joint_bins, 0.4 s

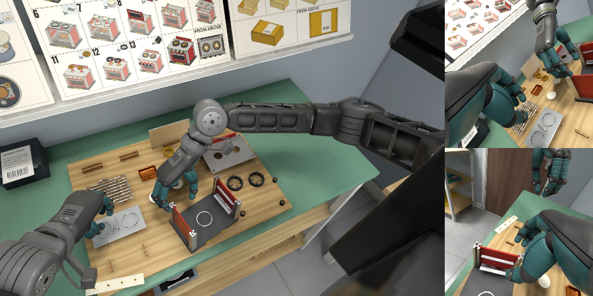R joints 57 22 -73 92 90 -63 -22, 418 80 152, -30 6 -95, 7 100 4, 51, tips 15 14 124, 23 80 126, 6 80 126, -10 40 66. L joints 25 91 -46 132 68 -22 9, 435 251 210, 20 -17 -96, -74 62 -26, 15, tips 15 -32 124, 24 -62 125, 7 -62 125, -10 -40 66. Torso joints 539. Base. Camera 113 222 798, 48 -39 -79, -55 -83 9

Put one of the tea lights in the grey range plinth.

126 135 123 117 83 159 149 143 128 128 128 128 128 128 128 128 128 128 128 128 128 128 128 128 128 128 128 41 128 128 128 128 128 128 128 128 128 128 128 128 128 128 128 128
